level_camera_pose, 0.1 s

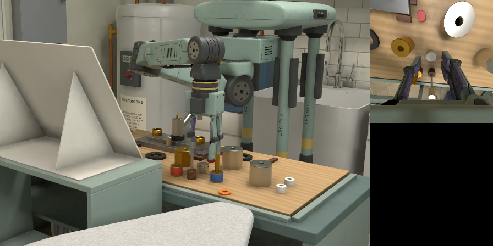R 52 342 1226, 0 100 0, 87 0 -49, 46. Camera 412, 0 22 98, 100 -2 0
R513585557500600500587500451046

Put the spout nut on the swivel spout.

R513587556
